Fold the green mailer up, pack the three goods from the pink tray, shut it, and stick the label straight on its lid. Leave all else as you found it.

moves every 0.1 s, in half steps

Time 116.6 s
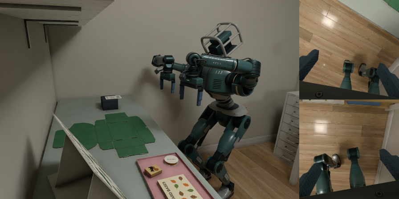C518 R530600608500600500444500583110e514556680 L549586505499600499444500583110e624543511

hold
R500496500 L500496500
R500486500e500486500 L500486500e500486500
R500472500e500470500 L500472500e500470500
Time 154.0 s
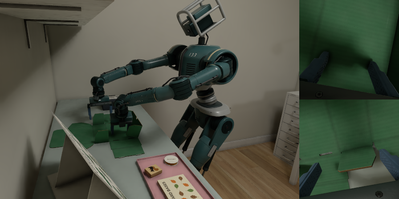C518 R426626543504600501405504470110e476557594 L459634512488592536595501530075e531558465

R511506503
R516490504501500499500
R517480506503500494500
R524476507503500492500
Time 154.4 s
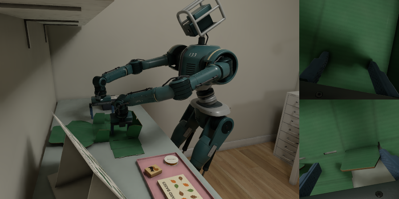C518 R429624544504600501405504471110e474556599 L459634512488592536596501530075e531558465

R532474507503498489500
R539476512503498486500
R547480513504500484500
R549486513506500486500e494492525
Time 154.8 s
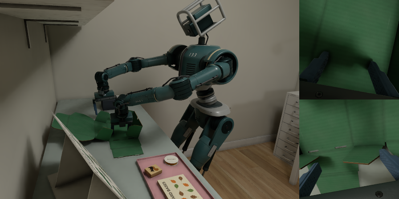C518 R436617546510599503405510471110e472554606 L459634512489592536596501528075e531558465

R552494513504498487500e494492528
R554504515503498492500
R552516516501500496500
R548526515500500500500
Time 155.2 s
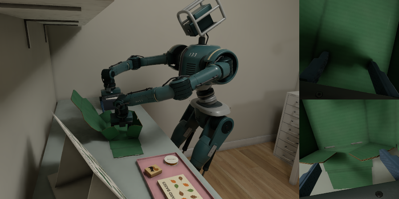C518 R446614548510599503405510470110e471552614 L459634512489592536596501528075e531558465

R542534515500500503500
R531536512500500503500
R517534509501500501500
R508532506501498499500
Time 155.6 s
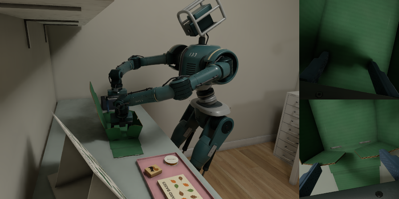C518 R452616550503600501404503471109e471553621 L459634512488592536596501528075e531558465

R507532504503498497490
R504532504501500499500
R500532503501500501483
R499532501
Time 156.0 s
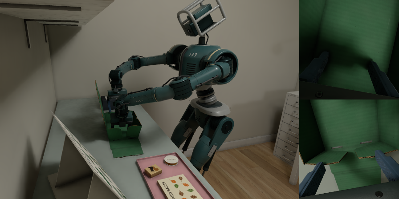C518 R452616550504600500405504470090e471553621 L459634512488592536596501528075e531558465

R499530501501500501487
R496532501500500503500
R494530500500500503488
R490532498
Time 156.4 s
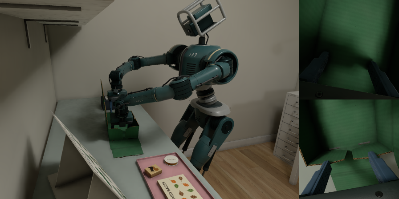C518 R451618550502600500405502470065e471554621 L459634512488592536596501528075e530558465

R489530497503500500500 L504524501500498497464
L507484499
R492530500 L513440493499496496460
L509406486493480493460
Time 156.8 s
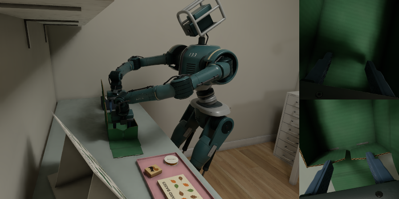C518 R450618549500600500405500470063e471554620 L461628512489593536596500529058e532554462

L513410482485464484460e506426483
L513428473480456480460e497426494
L513444468479452479460
L513470459482448481500
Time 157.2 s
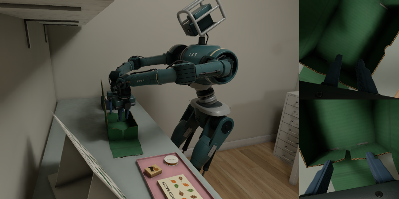C518 R450618549500600500405500470063e471553620 L464610506492598520581494558022e533539460

L512494452486444486500
L512504441490442490500
L512504432492444491500e521480482
L513504425490444490500
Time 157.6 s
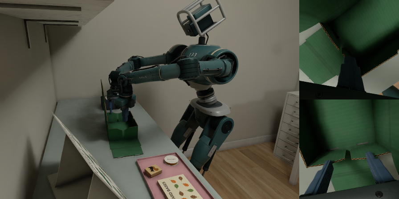C518 R450618549500600500405500470063e471554620 L468609494495599509549495587000e536535457

L515502421490444490500
L516504417492446491500
L515506412493450493500
L514514408496460496500
